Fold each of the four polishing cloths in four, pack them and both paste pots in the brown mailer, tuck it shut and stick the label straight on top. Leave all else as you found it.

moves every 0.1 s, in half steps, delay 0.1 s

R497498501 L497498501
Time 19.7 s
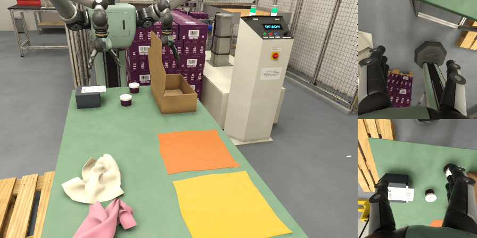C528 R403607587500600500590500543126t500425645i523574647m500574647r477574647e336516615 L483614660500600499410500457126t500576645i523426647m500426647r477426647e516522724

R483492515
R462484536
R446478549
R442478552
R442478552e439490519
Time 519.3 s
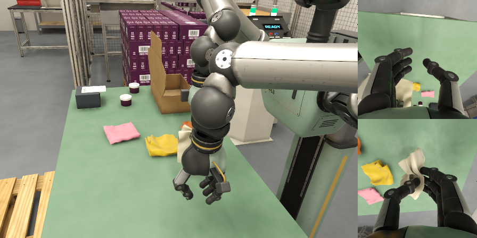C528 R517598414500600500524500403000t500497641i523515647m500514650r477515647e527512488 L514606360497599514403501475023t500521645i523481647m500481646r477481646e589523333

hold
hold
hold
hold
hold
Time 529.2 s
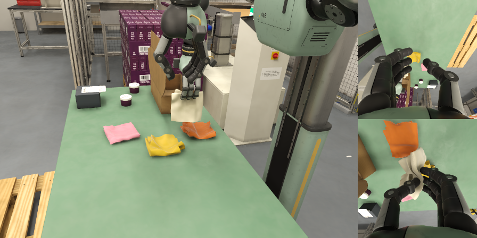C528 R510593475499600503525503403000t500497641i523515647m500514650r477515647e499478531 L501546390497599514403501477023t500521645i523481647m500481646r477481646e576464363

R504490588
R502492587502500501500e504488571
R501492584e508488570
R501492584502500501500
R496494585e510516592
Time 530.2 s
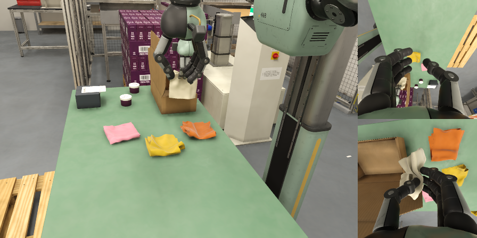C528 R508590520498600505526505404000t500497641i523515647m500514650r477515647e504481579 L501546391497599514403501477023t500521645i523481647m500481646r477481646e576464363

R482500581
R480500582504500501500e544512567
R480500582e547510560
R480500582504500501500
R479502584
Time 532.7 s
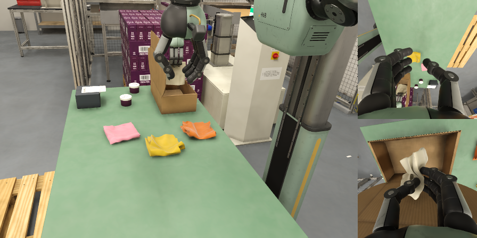C528 R497592562498600509526509404000t500497641i523515647m500514650r477515647e530494615 L501546391497599513403501477023t500521645i523481647m500481646r477481646e575463363

R494542536e512530513
R494544543503500503500e516540515
R492540546e518532514
R490536548504500501500e516524513
R491532550504500501500e515524510
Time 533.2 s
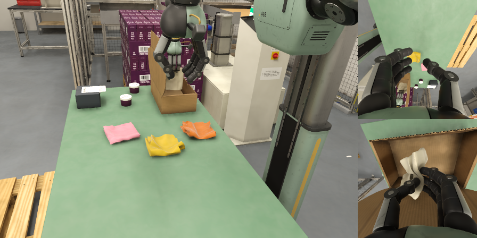C528 R494603572497599510526511404000t500497641i523515647m500514650r477515647e534502618 L501546391497599513403500477023t500521645i523481647m500481646r477481646e575463363

R491526550504500501500e515518510
R489526554504500501500e517514511
R488522558504500501500e520512510
R488518556504500501500e518510509
R491512544504500501500
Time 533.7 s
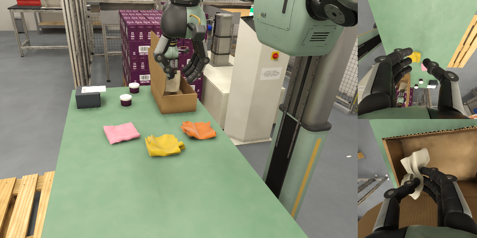C528 R491612587497599513526514404000t500497641i523515647m500514650r477515647e540507622 L501546391497599513403501477023t500521645i523481647m500481646r477481646e575464363

R494506532
R500506506504500501500
R507510483506500502500
R512514466507500503500
R514518454509500504500
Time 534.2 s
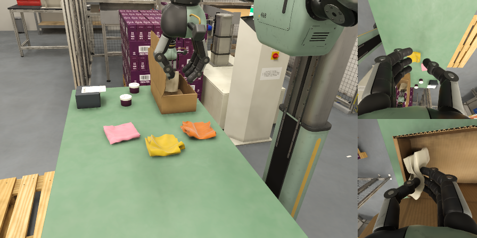C528 R489615592496598517526517405000t500497641i523515647m500514650r477515647e540508622 L501546391497599513403500477023t500521645i523481647m500481646r477481646e575464363

R516524450509500504500
R515524452509500504500
R514524454510500502500
R514526454512500503500
R515526457511500504500
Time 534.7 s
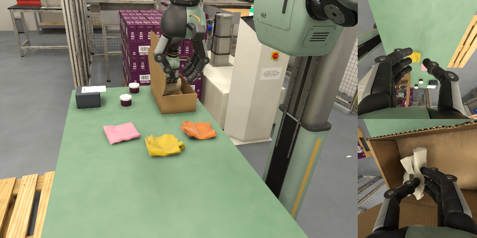C528 R493622579493596527525528407000t500497641i523515647m500514650r477515647e523510610 L501546391497599513403501477023t500521645i523481647m500481646r477481646e575464363

R516528455511500504500
R515530457512500503500
R513530456514500503500
R513532458514500503500
R513532462514500503500e451532418
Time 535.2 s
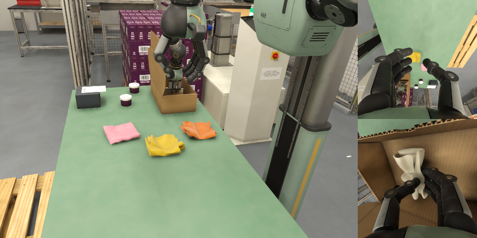C528 R496630569490592537524539411000t500497641i523515647m500514650r477515647e510515596 L501546391497599513403500477023t500521645i523481647m500481646r477481646e576464363

R512526470510500502500e463522427
R509518478507500503500e473514444
R506510490e486508466
Re496502490
hold
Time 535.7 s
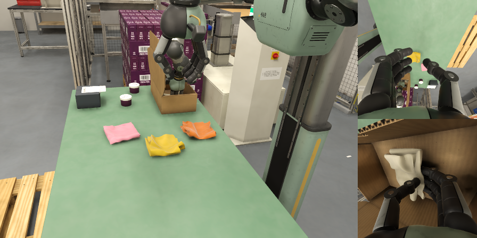C528 R498636562488588546523547415000t500497641i523515647m500514650r477515647e501521579 L501546391497599514403501477023t500521645i523481647m500481646r477481646e576463363

hold
hold
hold
hold
Rt500501500i500497500m500489495r500497500
Rt500482505i500501500m500501496r500501500
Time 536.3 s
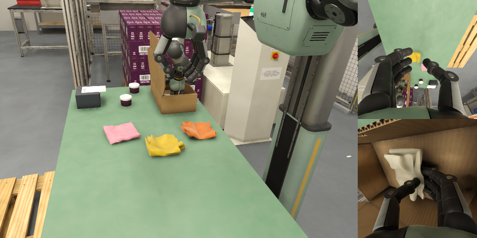C528 R497636562488588545523547415000t500497641i523515647m500514650r477515647e502521580 L501546391497599514403501477023t500521645i523481647m500481646r477481646e576463363

Rt500476505i500504500m500505495r500504500
Rt500475504i500505500m500506496
Rt500489501m500506499
Rt500500499m500502501
Rt500505499
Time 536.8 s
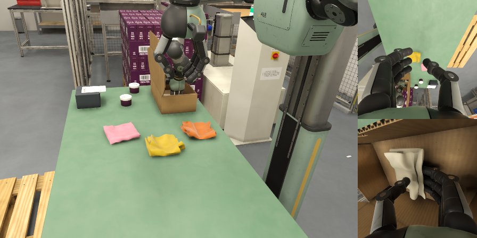C528 R497636562488588545523547415027t500475646i523518647m500519645r477518647e502521580 L501546391497599513403501477023t500521645i523481647m500481646r477481646e576463363

R503498499496500499500
R501500496493500497500
R502500494488500497500
R506500491484500496500
R506500490481500494500e526498547
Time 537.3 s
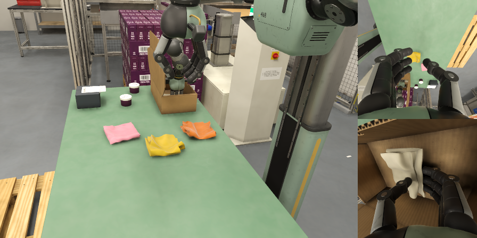C528 R498636561489591539524541412022t500479645i523518647m500519646r477518647e503520583 L501546391497599514403501477023t500521645i523481647m500481646r477481646e576463363

R505502487478500496500e535508553
R506502485478500496500
R505500483478500496500
R505498483479500494500
R505496487481500494500
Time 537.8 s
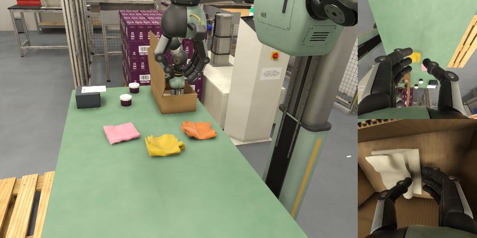C528 R499637556494598521525521406022t500479645i523518647m500519646r477518647e511519596 L501546391497599513403500477023t500521645i523481647m500481646r477481646e576463363

R503486493486500497500
R503474497488500497500
R500456504490500498500
R499442513492500499500
R495430524492500499500
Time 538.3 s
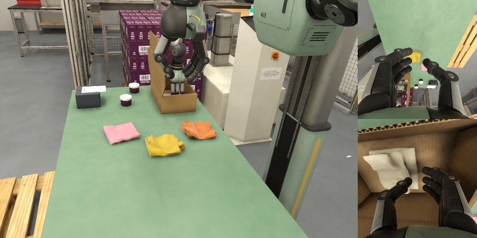C528 R499630555497600508526509404022t500479645i523518647m500519646r477518647e518516605 L501546391497599514403501477023t500521645i523481647m500481646r477481646e576463363

R494424532493500497500
R493428538491500496500
R491438539493500497500
R494458532496500499500
R494474519498500499500
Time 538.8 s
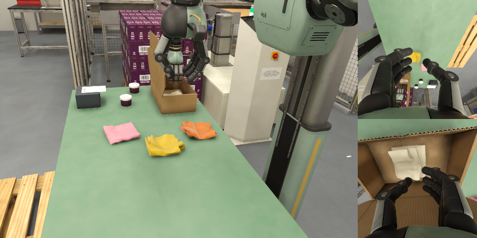C528 R497612563499600500526500403022t500479645i523518647m500519646r477518647e533509617 L501546391497599513403500477023t500521645i523481647m500481646r477481646e575463363

R498488510
hold
hold
hold
hold
hold
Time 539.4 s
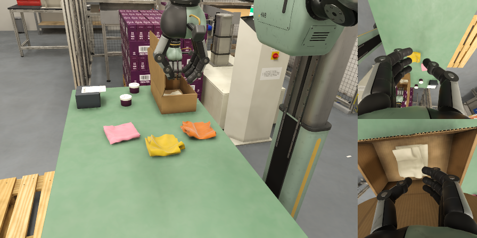C528 R497610565500600500526500403022t500479645i523518647m500519646r477518647e536508619 L501546391497599513403500477023t500521645i523481647m500481646r477481646e575463363

hold
hold
R503498499
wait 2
R503508503t500499500i500502500m500501501r500502500
R501520509t500495500i500505500m500505501r500505500
R499534514t500492500i500508500m500508501r500508500
R498544516t500489500i500510500m500511500r500510500
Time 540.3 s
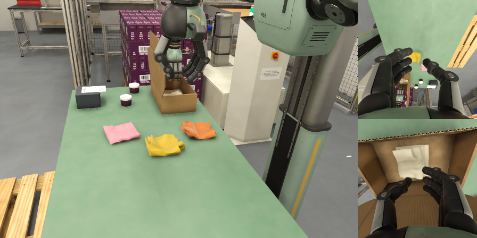C528 R496612566500600500526500403024t500478645i523520647m500520647r477520647e536509619 L501546391497599513403501477023t500521645i523481647m500481646r477481646e575463363

R499548514t500489500i500511500m500511500r500511500e486504492
R499548514
R498548510
R503550508
R502548505
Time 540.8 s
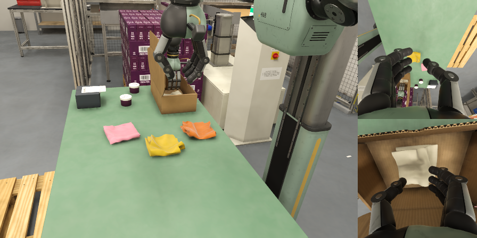C528 R495627570500600500526500403049t500466645i523533647m500533647r477533647e532512617 L501546391497599513403501477023t500521645i523481647m500481646r477481646e575463363

R501546503
R501538503
R502528501
R503516499
R503508499e499512497
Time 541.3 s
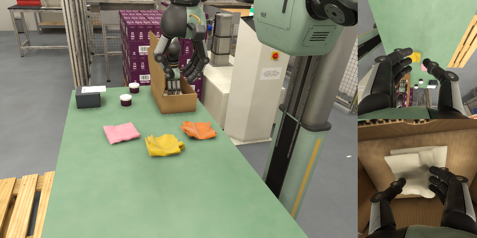C528 R495638571500600500526500403050t500465645i523533647m500533647r477533647e529515614 L501546391497599513403501477023t500521645i523481647m500481646r477481646e575463363

R503504499
R502502501
R502502501
R503500499
hold
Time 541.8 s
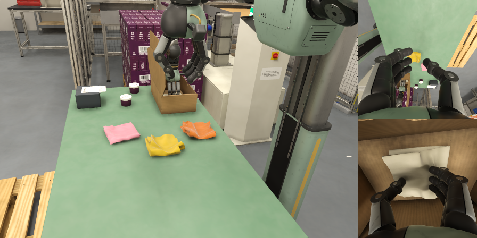C528 R495639571500600500526500403050t500465645i523533647m500533647r477533647e529517614 L501546391497599513403500477023t500521645i523481647m500481646r477481646e575463363

hold
hold
R502498505
R499498513
R496498522
R493498527
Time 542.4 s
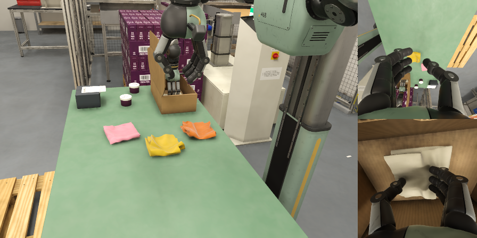C528 R495639573500600500526500403050t500465645i523533647m500533647r477533647e530516615 L501546391497599513403501477023t500521645i523481647m500481646r477481646e575463363

R494498530
R495500528
R495500528
R495498528
R496498522
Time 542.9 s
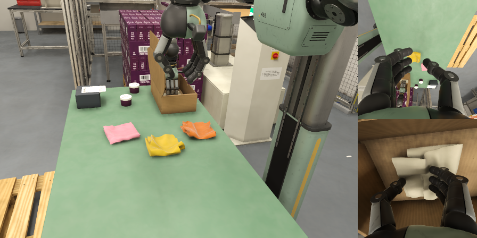C528 R493639581500600500526500403050t500465645i523533647m500533647r477533647e533516617 L501546391497599513403501477023t500521645i523481647m500481646r477481646e575463363

R498498516
hold
hold
hold
R502498494
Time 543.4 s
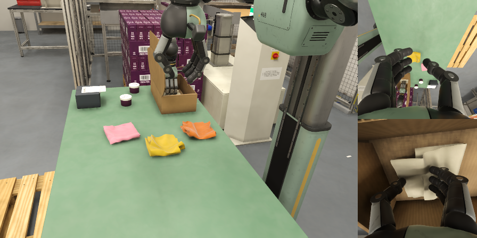C528 R492639584500600500526500403050t500465645i523533647m500533647r477533647e534516618 L501546391497599513403501477023t500521645i523481647m500481646r477481646e575463363

R504498489
R507498483
R508498480
R507498477
R508498475
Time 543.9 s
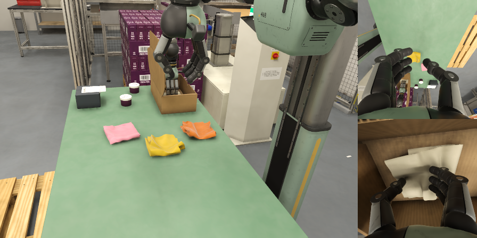C528 R493639580500600500526500403050t500465645i523533647m500533647r477533647e533516617 L501546391497599513403501477023t500521645i523481647m500481646r477481646e575463363

R508498475
R507498477
R507498477
R509498478
R507498481
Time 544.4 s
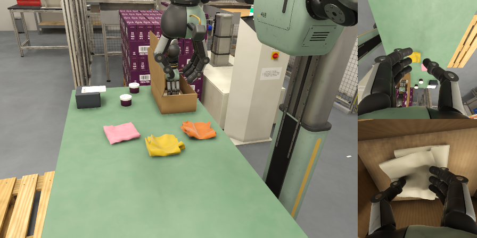C528 R494639574500600500526500403050t500465645i523533647m500533647r477533647e531517616 L501546391497599513403501477023t500521645i523481647m500481646r477481646e575463363

R504498489
R505498493
hold
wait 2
R503498497
R503498493
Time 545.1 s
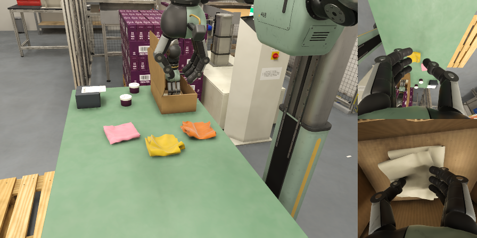C528 R495639572500600500526500403050t500465645i523533647m500533647r477533647e530517615 L501546391497599513403501477023t500521645i523481647m500481646r477481646e575463363

R504500489
R504500489
R504498489
R504498491
R504498495
